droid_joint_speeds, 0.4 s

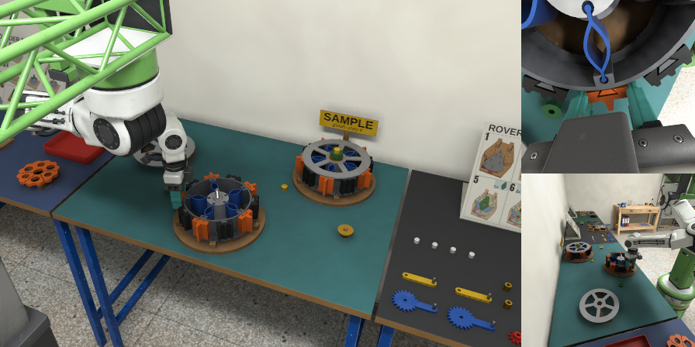R joints -82 77 120 122 -62 -73 23, 598 100 79, 0 0 -100, -94 -33 0, 45. Torso joints 538. Base. Camera -287 -543 984, 73 32 -60, 40 -92 0

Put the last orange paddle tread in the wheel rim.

[0.00, 0.00, 0.01, 0.00, 0.01, 0.00, -0.01, 0.36, 0.000, 0.000, 0.000, 0.000]
